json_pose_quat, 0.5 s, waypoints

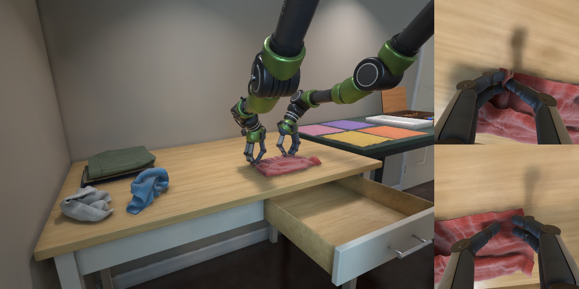R 657 -156 848, 0 -3 -100, -1 -100 3, 18, tips 0 -18 145, 12 16 146, -12 17 146. L 653 17 837, 0 2 -100, 18 -98 -2, 0, tips 0 7 142, 12 -10 145, -12 -9 144. Base. Camera -201 533 1184, 90 -36 -26, -38 -92 -5
{"right": {"position": [0.657, -0.156, 0.848], "rotation": [0.016, 1.000, -0.004, 0.001], "gripper": 0.018, "thumb": [0.000, -0.018, 0.145], "index": [0.012, 0.016, 0.146], "middle": [-0.012, 0.017, 0.146]}, "left": {"position": [0.653, 0.017, 0.837], "rotation": [0.012, -0.996, -0.089, -0.002], "gripper": 0.000, "thumb": [0.000, 0.007, 0.142], "index": [0.012, -0.010, 0.145], "middle": [-0.012, -0.009, 0.144]}, "base": [0.000, 0.000, 0.000]}

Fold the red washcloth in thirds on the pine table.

{"right": {"position": [0.658, -0.139, 0.843], "rotation": [0.020, 1.000, 0.000, 0.000], "gripper": 0.044, "thumb": [0.000, -0.031, 0.145], "index": [0.012, 0.030, 0.146], "middle": [-0.012, 0.030, 0.146]}, "left": {"position": [0.652, 0.017, 0.834], "rotation": [0.011, -0.996, -0.089, -0.001], "thumb": [0.000, -0.010, 0.133], "index": [0.012, 0.006, 0.138], "middle": [-0.012, 0.007, 0.137]}}
